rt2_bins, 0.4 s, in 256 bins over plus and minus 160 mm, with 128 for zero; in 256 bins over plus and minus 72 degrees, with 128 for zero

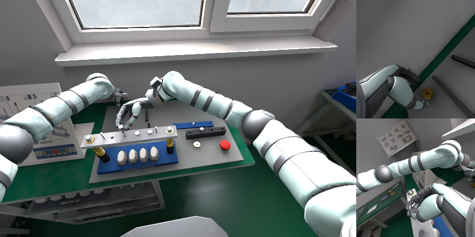R 433 104 210, -84 46 -31, 53 82 -22, 6, tips 12 29 104, 21 48 106, 5 47 104. L 706 179 61, 0 0 -100, -100 3 0, 44, tips 13 -11 105, 20 -67 105, 5 -67 105. Base. Head -9 41. Camera 152 -13 550, 64 -12 -76, -16 -99 2

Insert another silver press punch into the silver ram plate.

0 128 128 112 128 128 128 255 128 128 128 128 127 127 128 129 128 128 128 128 128 128 128 118 128 128 128 128 128 128 128 128 128 128 128 128 128 128
